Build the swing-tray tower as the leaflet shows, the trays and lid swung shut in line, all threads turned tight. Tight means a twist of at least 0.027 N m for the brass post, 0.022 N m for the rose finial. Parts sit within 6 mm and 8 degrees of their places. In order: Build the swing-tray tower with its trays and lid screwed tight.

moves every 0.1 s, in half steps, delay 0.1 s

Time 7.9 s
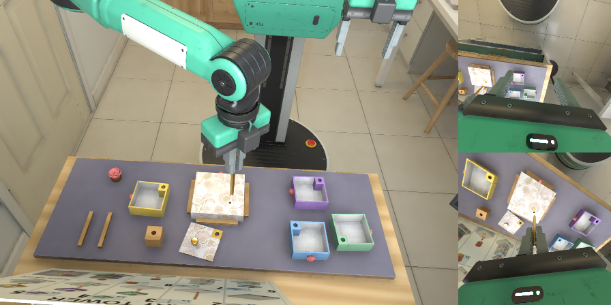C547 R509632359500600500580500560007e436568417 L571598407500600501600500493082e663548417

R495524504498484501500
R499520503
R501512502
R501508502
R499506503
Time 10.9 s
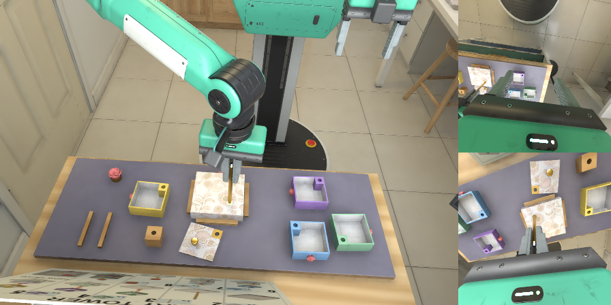C547 R508640360500600501407500536007e439559417 L571598407500600501600500493082e663548417

R501498502498624501500
R501498502497624499500e513478500
R499498503497624499500
R499498503500624500500
R498498501500616500500
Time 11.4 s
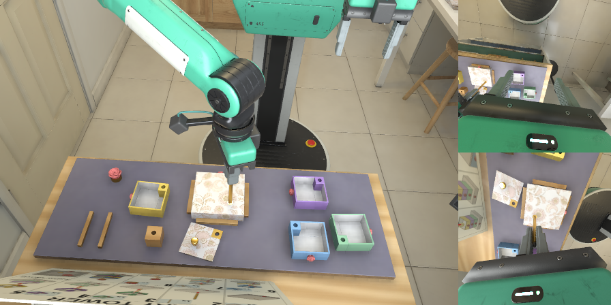C547 R508640360500600500492500600007e442553418 L571598407500600501600500493082e663548417

R499498503500576500500
R499498503
hold
hold
hold
R501498502500502500508
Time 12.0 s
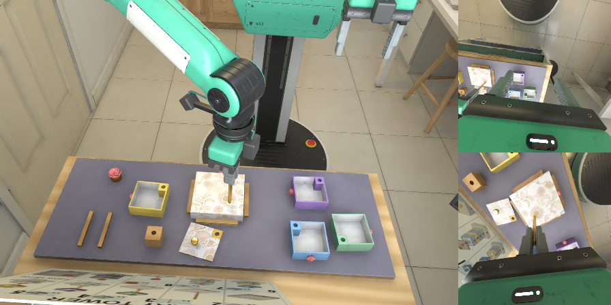C547 R508640360500600500536500593007e443551418 L571598407500600501600500493082e663548417

hold
R499498503500492500500
R499498503500450500500e499508498
R499498503500406500500
R501498502500382500500
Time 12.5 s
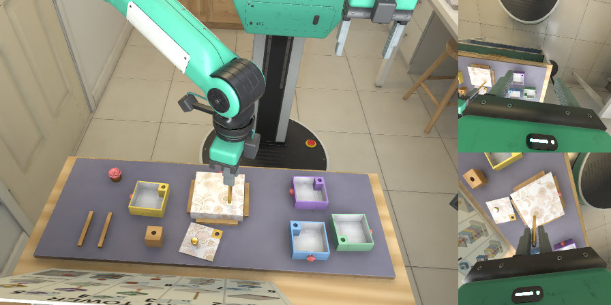C547 R508640360500600500523500597015e443551418 L571598407500600501600500493082e663548417

R501498502498378501500
R499498503498376501500
R499498503501376502500e496522495
R499498503501378502500
R501498502500378500500
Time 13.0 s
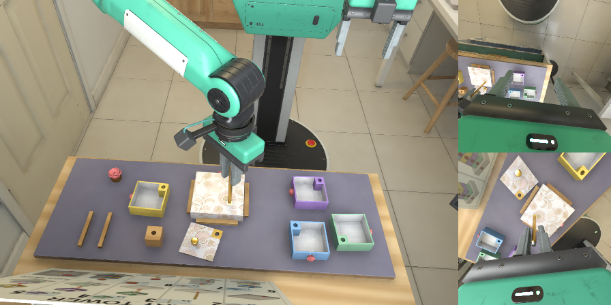C547 R508640360500600501424499565015e440558417 L571598407500600501600500493082e663548417

R499500503500378500500
R500500500500376500500e499518496
R500498500498376501500
R501498502498376501500
R499498504500378500500
